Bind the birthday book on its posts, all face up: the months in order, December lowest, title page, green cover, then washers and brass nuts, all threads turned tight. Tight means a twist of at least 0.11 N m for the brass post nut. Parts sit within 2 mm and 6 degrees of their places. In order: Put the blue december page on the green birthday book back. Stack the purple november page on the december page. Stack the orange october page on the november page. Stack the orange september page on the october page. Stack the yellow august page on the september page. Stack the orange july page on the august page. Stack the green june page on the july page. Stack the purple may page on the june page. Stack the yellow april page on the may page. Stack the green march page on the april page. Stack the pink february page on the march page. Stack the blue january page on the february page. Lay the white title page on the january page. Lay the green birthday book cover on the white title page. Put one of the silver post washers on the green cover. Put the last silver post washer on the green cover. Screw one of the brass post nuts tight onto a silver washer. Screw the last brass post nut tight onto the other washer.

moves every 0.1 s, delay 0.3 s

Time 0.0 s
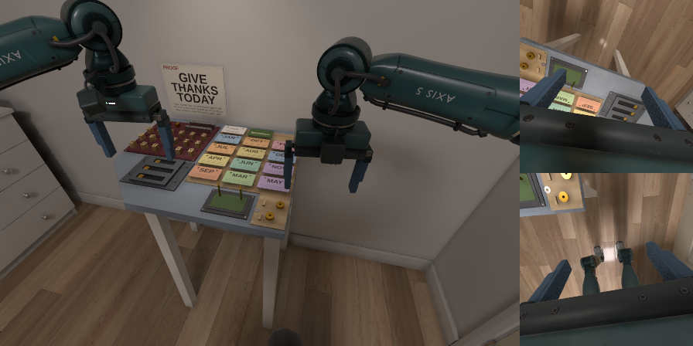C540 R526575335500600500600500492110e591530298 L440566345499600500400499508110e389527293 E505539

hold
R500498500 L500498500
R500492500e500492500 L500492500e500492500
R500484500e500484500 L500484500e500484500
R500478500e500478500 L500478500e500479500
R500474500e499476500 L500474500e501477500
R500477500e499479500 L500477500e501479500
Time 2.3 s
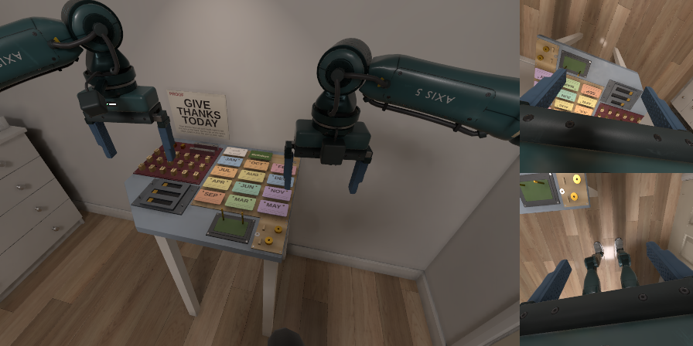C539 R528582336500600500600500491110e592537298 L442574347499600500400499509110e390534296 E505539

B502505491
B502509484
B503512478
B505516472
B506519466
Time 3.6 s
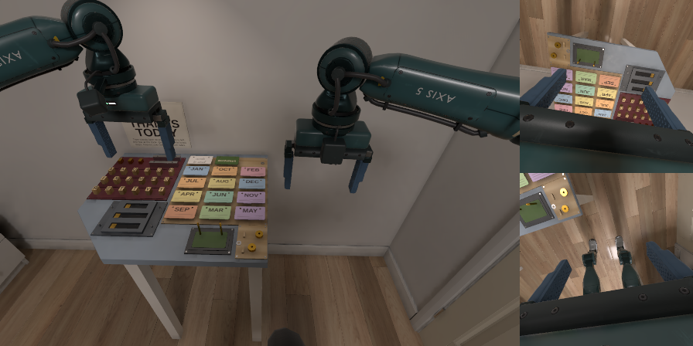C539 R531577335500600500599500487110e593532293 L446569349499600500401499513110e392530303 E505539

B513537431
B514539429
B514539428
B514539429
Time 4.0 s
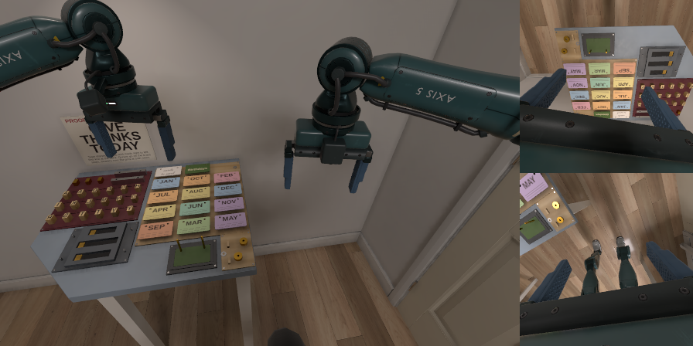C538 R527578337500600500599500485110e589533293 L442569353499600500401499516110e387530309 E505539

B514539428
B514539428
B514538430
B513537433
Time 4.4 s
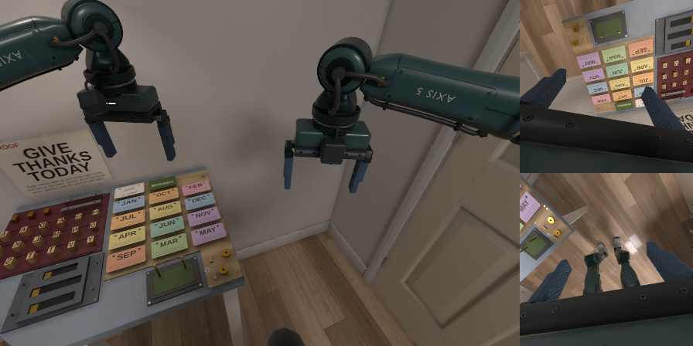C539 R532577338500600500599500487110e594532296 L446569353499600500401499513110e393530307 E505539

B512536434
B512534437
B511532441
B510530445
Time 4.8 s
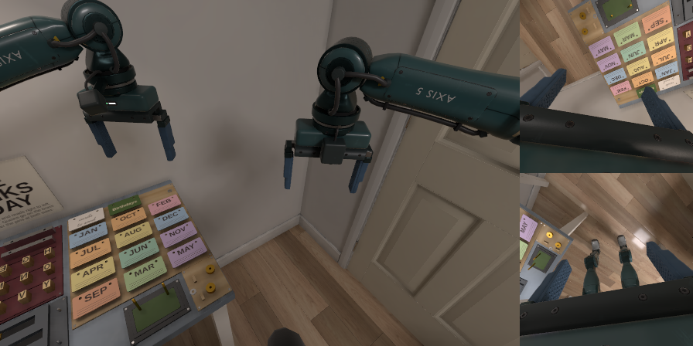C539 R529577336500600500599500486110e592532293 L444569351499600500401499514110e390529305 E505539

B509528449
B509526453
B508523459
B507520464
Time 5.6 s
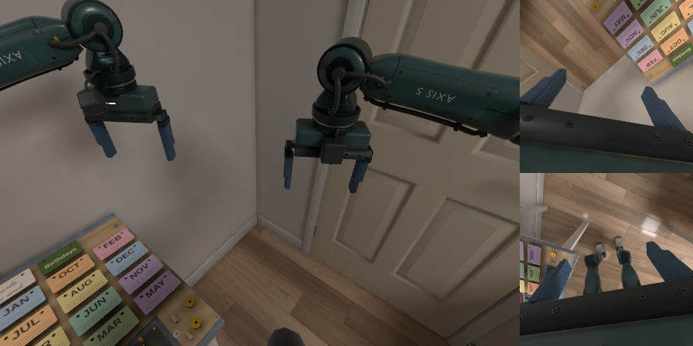C539 R529578334500600500599500489110e593533294 L444570346499600500401499511110e391530298 E505539

hold
hold
hold
hold
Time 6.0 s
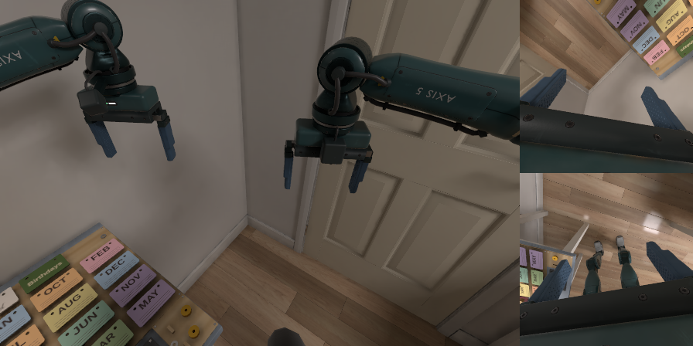C539 R528576333500600500600500491110e592531295 L442568345499600500400499510110e390529294 E505539

hold
E504501
E522506
E545512
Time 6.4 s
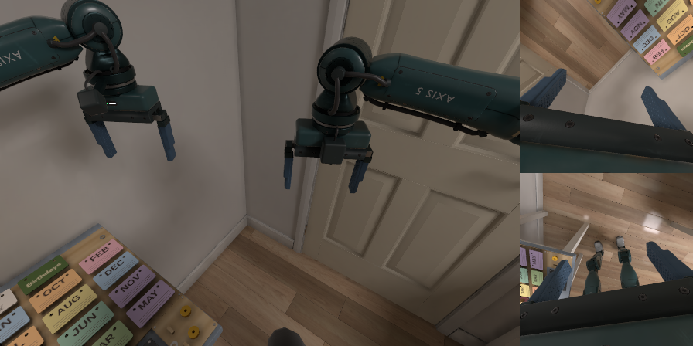C539 R528576333500600500600500491110e592531296 L442568344499600500400499509110e390529293 E505539

E560517
E554515
hold
hold
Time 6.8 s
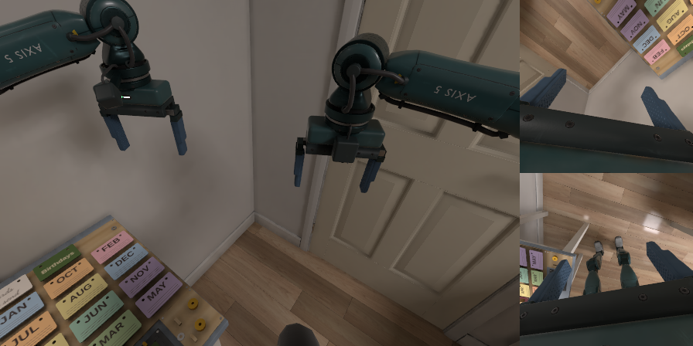C540 R534579332500600500599500487110e597534292 L449571347499600500401499513110e395531298 E511541

hold
hold
hold
hold
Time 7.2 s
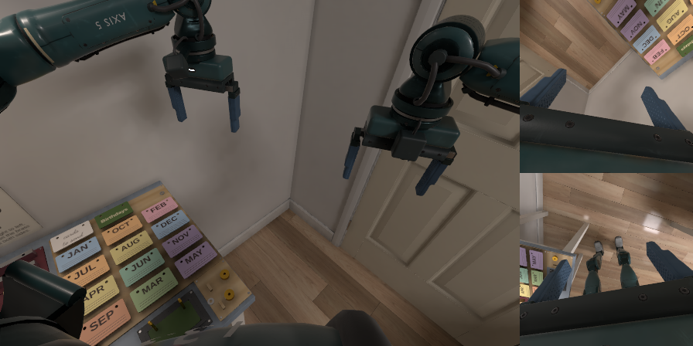C543 R554572323500600500594500467110e607527270 L474564355499600500406499534110e411525318 E520543

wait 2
L500503501500497500500
L499507502500493499500
L498512504499488498500
L498517506499484498500e497512500
L497521507498479498500e498517501
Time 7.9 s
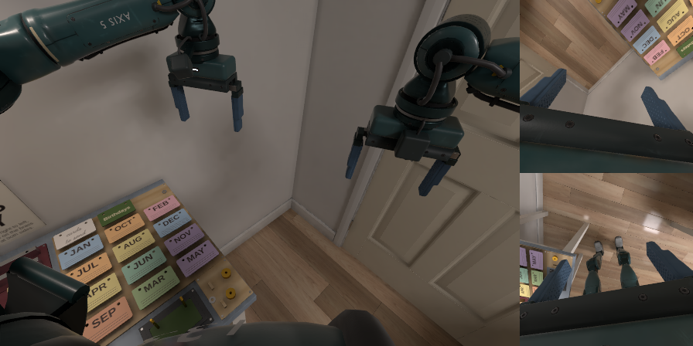C543 R555572322500600500594500466110e607527269 L475565355499600500405499530110e411525319 E520543

L495526508498474497500e496520500
L493530509498470497500e492521497
L491534509497467498500e491520496
Re500502500 L489538508497464498500e492522495
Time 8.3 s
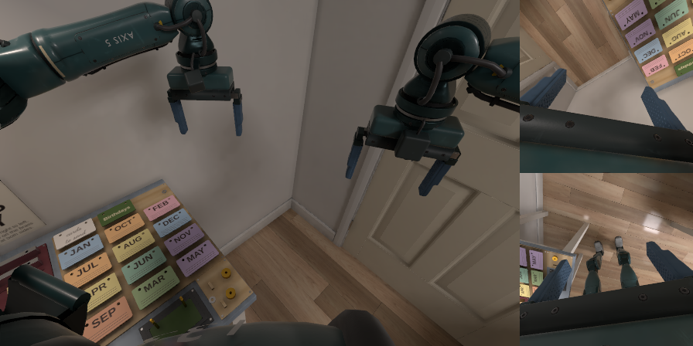C543 R555572322500600500594500466110e607527269 L474574358503600498400503500110e410531319 E520543

L486541508497461499500e489524492
L483542507496459499500e489523491
L480543505496457500500e489523490
L477544504496456501500e488522488
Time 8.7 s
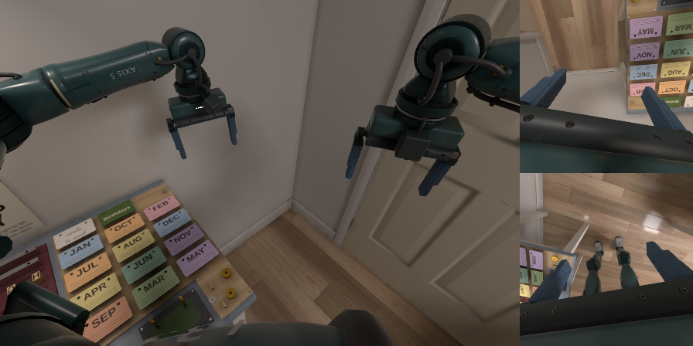C543 R555572322500600500594500466110e607527269 L469589361507600497414505450110e406541317 E520543

L475544502497456501500e488521487
L472543501497457502500e488519486
L471541498497459503500e488517485
L471538497498461503500e488514485
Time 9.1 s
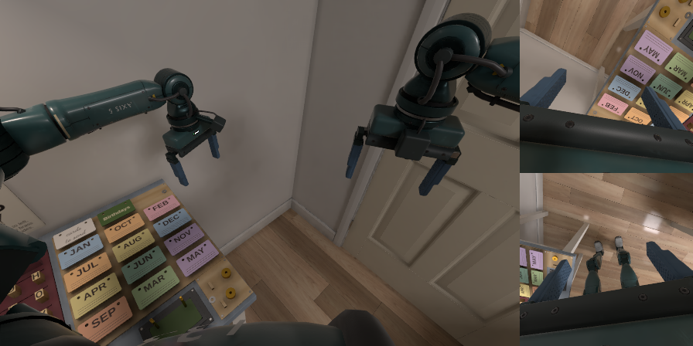C543 R555572322500600500594500466110e607527269 L460608363509600497461501408110e402550312 E520543

L470535496499463503500e489512486
L471531495499466504500e490510487
L473527494499469504500e491509487
L476523495500474503500e492507489
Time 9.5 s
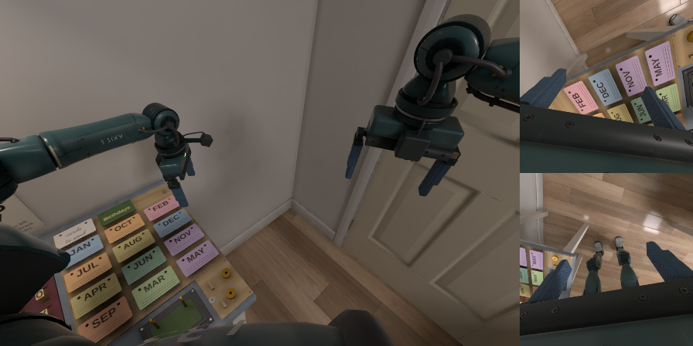C543 R555572322500600500594500466110e607528269 L447625362506600498518497402110e397557306 E520543

L479519495500479503500e493504490
L483515495500483502500e495503493
L488510496500487502500e496502494
L492507498501492501500
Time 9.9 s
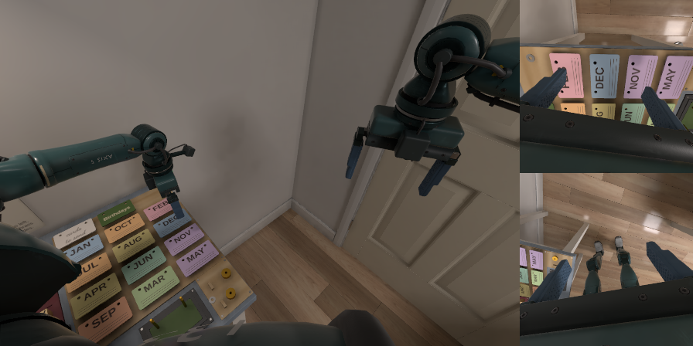C543 R555572322500600500594500466110e607528269 L437635360502600499555499416110e394560301 E520543

hold
hold
hold
L500503498499500500460
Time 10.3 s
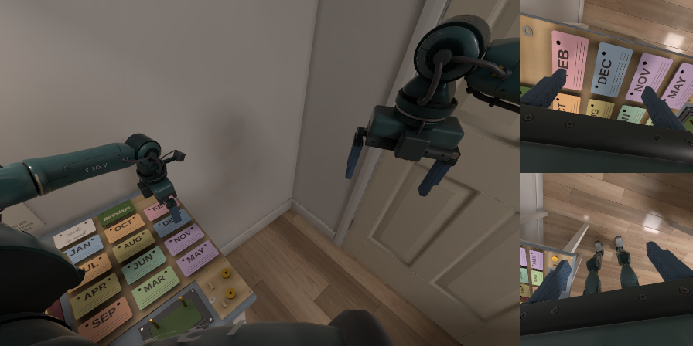C543 R555572322500600500594500466110e608528269 L433638359500600500565500424110e392560299 E520543

L500507497499500500460
L501510496500500501460
L501510497500500501466
L501510497
L500510497
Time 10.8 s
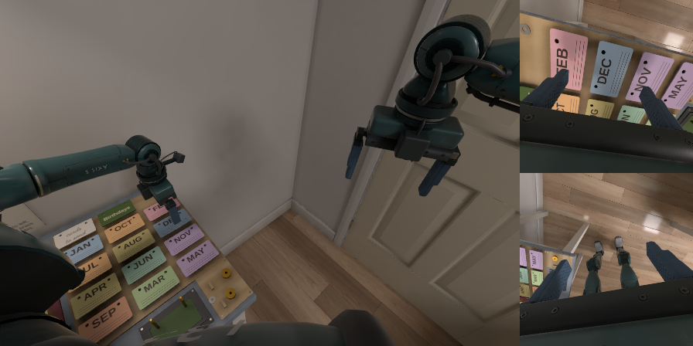C543 R555572322500600500594500466110e607528269 L433640358500600500565500424095e393561299 E520543

L501510497
L501510499
L501510500
L500510499
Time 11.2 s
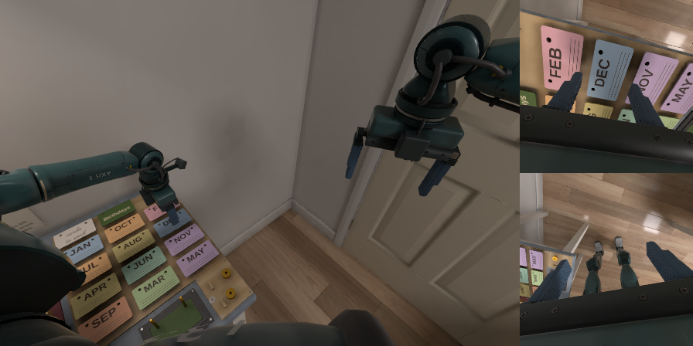C543 R555572322500600500594500466110e607528269 L433644356499600499565500424065e393563299 E520543

L499510499
L500510500
L500509500
L500508500
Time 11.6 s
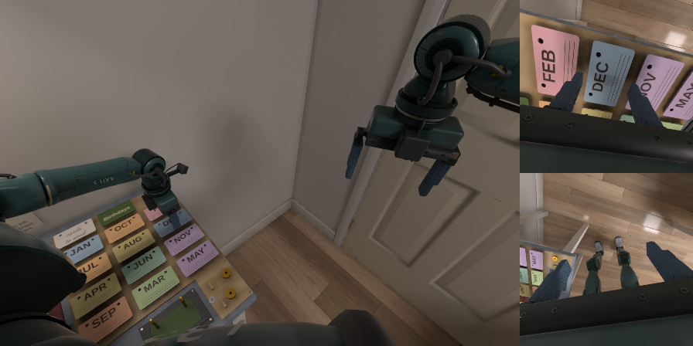C543 R555572322500600500594500466110e607528269 L434648356499600499565500424065e394565299 E520543

hold
hold
hold
L500500500500500500484
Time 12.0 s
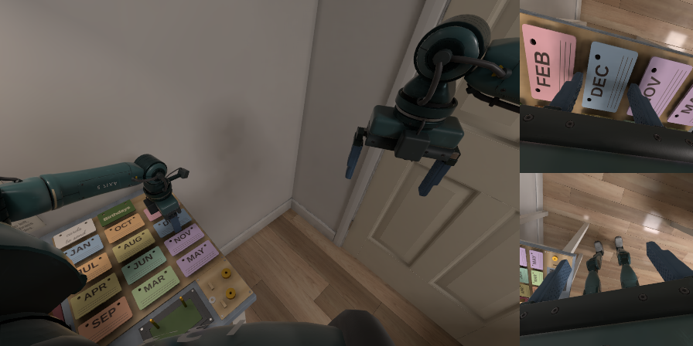C543 R555572322500600500594500466110e607528269 L434652356499600499565500424065e396566300 E520543

hold
hold
hold
L500495499
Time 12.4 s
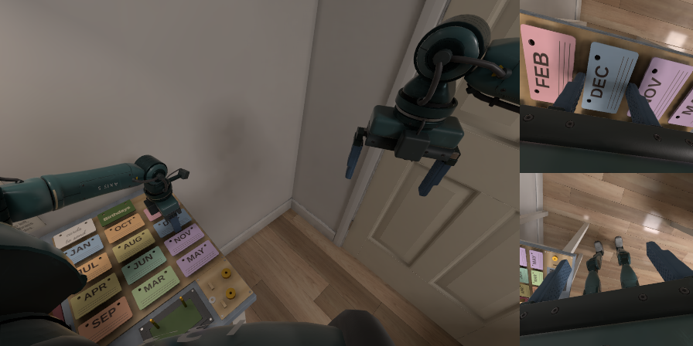C543 R555572322500600500594500466110e607528269 L434652356499600499565500424057e396566300 E520543

L501486497
L504480486500500500490
L509482467
L513486453
L515488448
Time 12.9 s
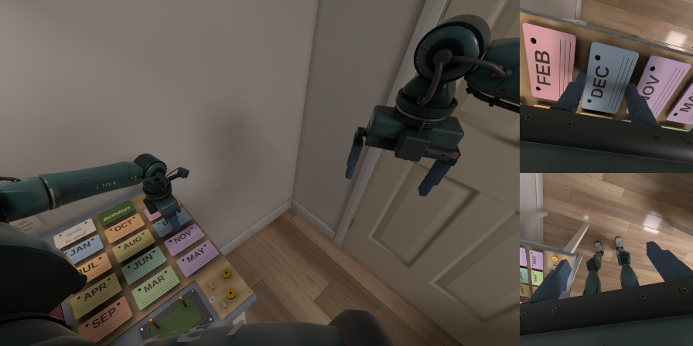C543 R555572322500600500594500466110e607528269 L434648355499600500565500424057e393563298 E520543

L515489448
L515490448
L515491448
L515492448
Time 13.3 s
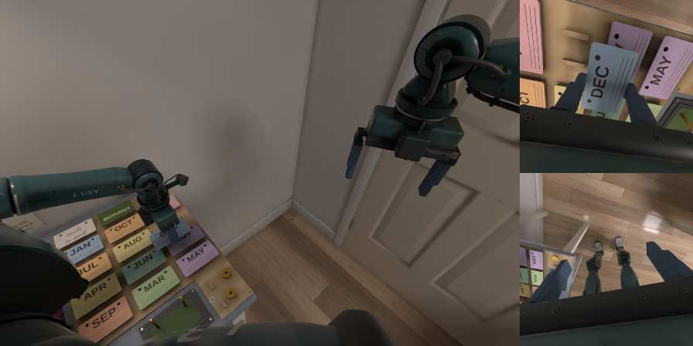C543 R555572322500600500594500466110e608528269 L439642336499600500565500424057e385556292 E520543

L514493448
L515496447500500501500
L514498450
L513501455
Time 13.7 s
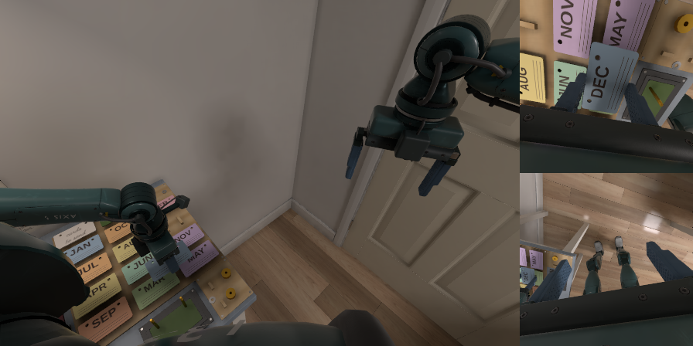C543 R555572322500600500594500466110e607528269 L446638313500600500565500424057e382552288 E520543

L510502465
L507502476
L504501487
L501501495
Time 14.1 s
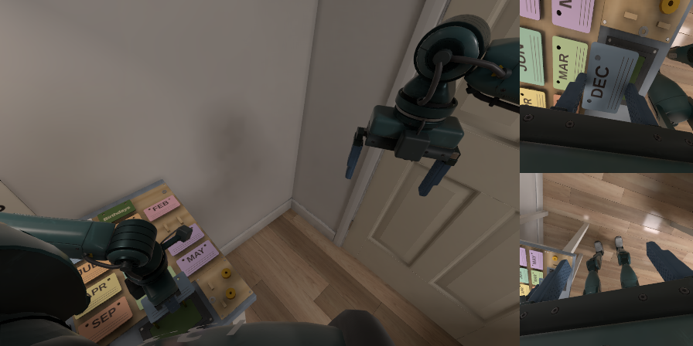C543 R555572322500600500594500466110e607528269 L451637293499600500565501424057e382556286 E520543

hold
hold
L500505500
L501509499
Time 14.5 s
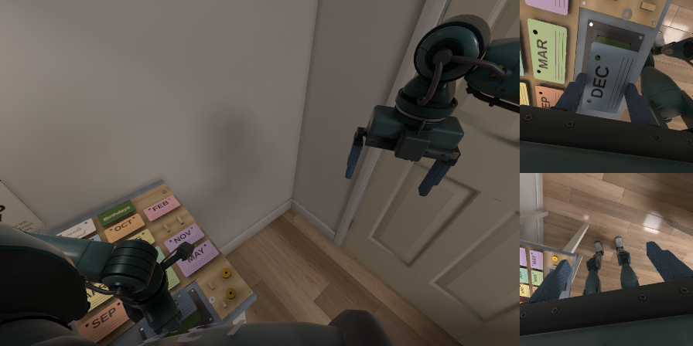C543 R555572322500600500594500466110e607528269 L453637288499600500565500424057e382558286 E520543

L501512499500501499500
L500511500
L500507500
L500502500
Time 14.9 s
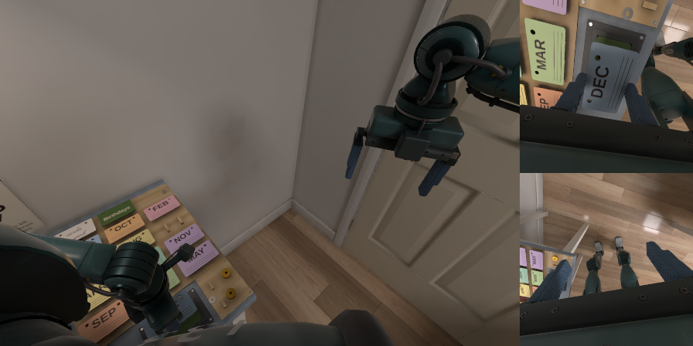C543 R555572322500600500594500466110e607528269 L453640288500600500565500424057e383559286 E520543

hold
hold
L500512500
L500524500
